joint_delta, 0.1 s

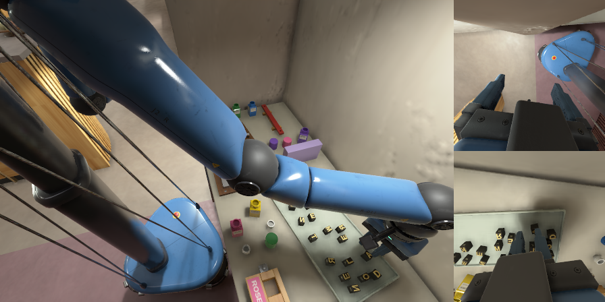R joints 45 31 56 0 -88 -42, 458 -596 63, 0 0 -100, -5 -100 0, 23. L joints 27 -15 130 0 -113 -62, 300 329 143, 1 1 -100, -56 -83 -1, 94. Torso joints 845. Base. Camera 91 -536 629, 34 57 -75, 82 -57 -6

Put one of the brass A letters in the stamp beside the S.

R505528441500530459500 L500500500500500499500 B500500500
